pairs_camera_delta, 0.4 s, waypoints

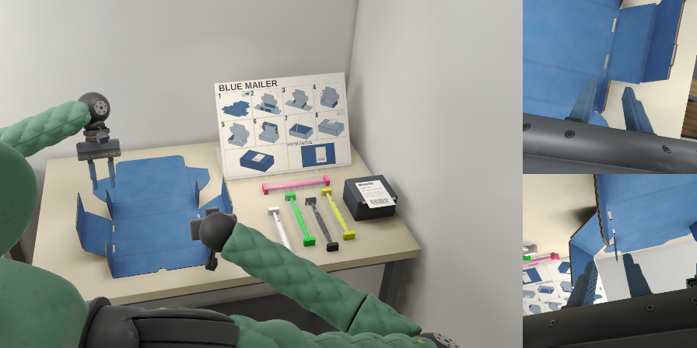R -133 124 1391, -20 -1 98, -97 12 -20, 35. L -433 28 1501, 9 98 16, -97 12 -19, 35. Base. Camera 1880, 2 -81 -59

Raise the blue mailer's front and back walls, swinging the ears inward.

R: position x=-4 y=+18 z=-11 rotation rx=+9.5 ry=-0.8 rz=+2.0 | L: position x=+2 y=-6 z=+18 rotation rx=-3.5 ry=+0.7 rz=-0.3 | base forward=+0 left=+0 turn_left=+0.0
